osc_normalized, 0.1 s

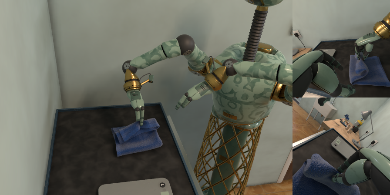R 440 -232 93, 5 19 -98, 73 66 17, 0, tips 13 30 106, 14 46 106, 6 38 52. L 356 -116 175, -7 -50 -86, -99 13 0, 27, tips 13 -12 105, 13 -66 105, 5 -37 62. Camera 1099 211 708, -71 -46 -54, -57 82 5

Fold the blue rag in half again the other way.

[-0.013, -0.013, -0.040, 0.000, 0.000, 0.000, 1.00, 0.000, 0.000, 0.000, 0.000, 0.000, 0.000, 0.000, 0.000, 0.000, 0.000, 0.000, 0.000, 0.000, 0.000, 0.000, 0.34, 0.000, 0.000, 0.000, 0.000, 0.000, 0.000, 0.000, 0.000, 0.000]
